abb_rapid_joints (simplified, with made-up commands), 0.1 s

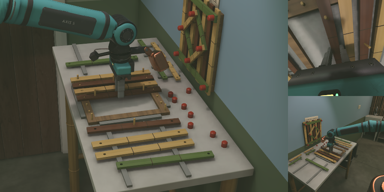R joints 7 20 91 0 69 13, 829 -93 25, 0 0 -100, 33 94 0, 25. Camera 56 -1249 853, 52 68 -52, 81 -58 4
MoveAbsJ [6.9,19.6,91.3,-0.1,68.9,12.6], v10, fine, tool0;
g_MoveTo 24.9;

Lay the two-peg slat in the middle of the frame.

MoveAbsJ [6.9,19.6,91.2,-0.1,69.0,12.6], v10, fine, tool0;
g_MoveTo 34.9;
